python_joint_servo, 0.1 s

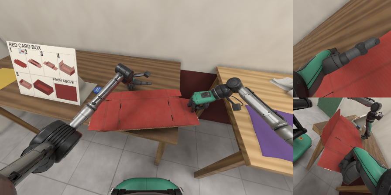R joints 33 48 -28 82 94 -78 -76, 481 -257 802, 0 10 -100, 10 99 10, 0, tips 21 44 80, 17 47 124, 6 43 75, -10 40 66, -23 39 60. L joints 48 12 -39 75 16 -80 37, 609 86 813, -15 -1 -99, -99 -6 15, 48, tips 123 -19 41, 23 -80 105, 5 -85 111, -13 -79 106, -38 -117 93. Torso joints 256. Base. Head 0 42. Camera 132 0 1306, 66 0 -75, 0 -100 0
right.servo_j([0.573, 0.832, -0.481, 1.440, 1.633, -1.368, -1.323])
right.gripper.move(0.000)
right.move_thumb(0.021, 0.044, 0.080)
right.move_index(0.017, 0.047, 0.124)
right.move_middle(0.006, 0.043, 0.075)
right.move_ring(-0.010, 0.040, 0.066)
right.move_little(-0.023, 0.039, 0.060)
left.servo_j([0.846, 0.205, -0.680, 1.301, 0.288, -1.390, 0.642])
left.gripper.move(0.048)
left.move_thumb(0.123, -0.019, 0.041)
left.move_index(0.023, -0.080, 0.105)
left.move_middle(0.005, -0.085, 0.111)
left.move_ring(-0.013, -0.079, 0.106)
left.move_little(-0.038, -0.117, 0.093)
torso.move(0.256)
base.move(0.000, 0.000, 0.000)
head.move(-0.001, 0.734)

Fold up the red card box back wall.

right.servo_j([0.568, 0.822, -0.486, 1.429, 1.627, -1.359, -1.333])
right.move_index(0.017, 0.048, 0.125)
right.move_ring(-0.010, 0.040, 0.067)
right.move_little(-0.022, 0.039, 0.060)
left.servo_j([0.844, 0.204, -0.681, 1.296, 0.286, -1.384, 0.642])
left.move_index(0.023, -0.081, 0.105)
left.move_ring(-0.014, -0.078, 0.105)
left.move_little(-0.038, -0.119, 0.090)
head.move(-0.003, 0.734)
